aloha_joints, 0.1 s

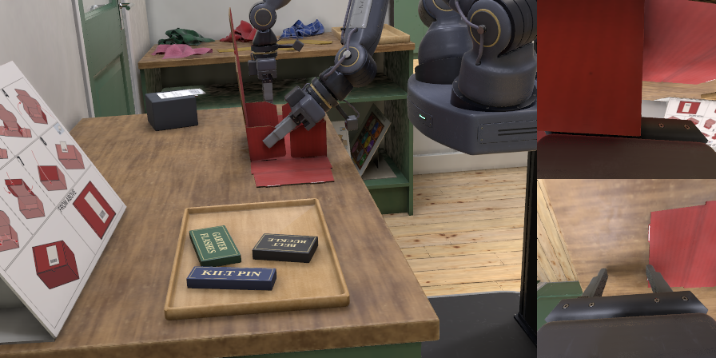R joints 7 42 -10 95 -20 41 -1, 488 -317 28, 0 0 -100, -2 100 0, 70. L joints -59 76 -55 128 -4 -42 48, 502 120 45, 79 1 -61, -1 100 0, 2. Torso joints 490. Base. Camera 541 1457 407, -2 -95 -31, -100 4 -6
[-1.037, 1.324, -0.959, 2.228, -0.067, -0.730, 0.837, 0.02, 0.128, 0.727, -0.176, 1.650, -0.348, 0.711, -0.015, 0.63, 0.490, 0.000, 0.000, 0.000]

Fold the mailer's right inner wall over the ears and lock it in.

[-1.035, 1.343, -0.951, 2.222, -0.055, -0.737, 0.838, 0.00, 0.129, 0.728, -0.179, 1.657, -0.348, 0.704, -0.011, 0.63, 0.489, 0.000, 0.000, 0.000]
